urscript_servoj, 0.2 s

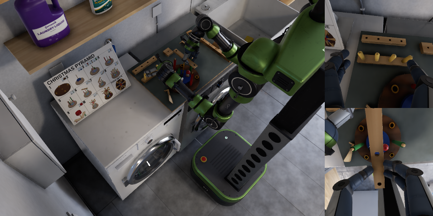R joints -29 22 109 36 -106 136, 482 72 1076, 0 0 -100, 2 -100 0, 19, tips 0 -19 145, 12 17 146, -12 16 146. L joints 6 3 104 47 -73 67, 634 194 974, 71 0 -71, 0 -100 0, 120, tips 0 69 146, 12 -68 147, -12 -68 146. Torso joints 699. Base. Camera -123 863 2198, 37 -36 -86, -68 -73 1
servoj([-0.5050, 0.3755, 1.9061, 0.6294, -1.8436, 2.3721]) # right
rq_move(217) # right
set_thumb([0.000, -0.019, 0.145]) # right
set_index([0.012, 0.017, 0.146]) # right
set_middle([-0.012, 0.016, 0.146]) # right
servoj([0.1101, 0.0534, 1.8172, 0.8184, -1.2787, 1.1645]) # left
rq_move(13) # left
set_thumb([0.000, 0.069, 0.146]) # left
set_index([0.012, -0.068, 0.147]) # left
set_middle([-0.012, -0.068, 0.146]) # left
set_torso([0.699])
set_base([0.000, 0.000, 0.0000])

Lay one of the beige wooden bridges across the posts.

servoj([-0.5015, 0.3705, 1.9052, 0.6397, -1.8415, 2.3523]) # right
rq_move(248) # right
set_thumb([0.000, -0.005, 0.140]) # right
set_index([0.012, 0.006, 0.142]) # right
set_middle([-0.012, 0.005, 0.142]) # right
rq_move(12) # left
set_thumb([0.000, 0.068, 0.145]) # left
set_middle([-0.012, -0.068, 0.147]) # left
set_base([0.000, 0.000, 0.0001])
